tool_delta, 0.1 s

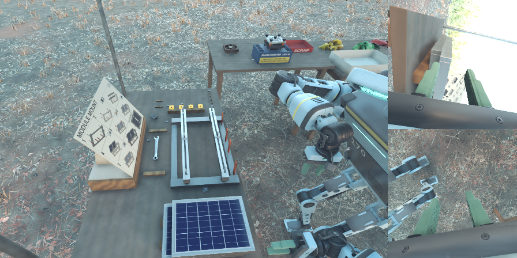R 465 687 481, -1 100 -1, -100 -1 8, 44. L 263 767 228, -100 0 -8, 0 -100 1, 42. Base. Camera 1643, 0 69 73, 100 0 0

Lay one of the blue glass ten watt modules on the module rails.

R502515511492500499491 L500494513500500500493 B500500500
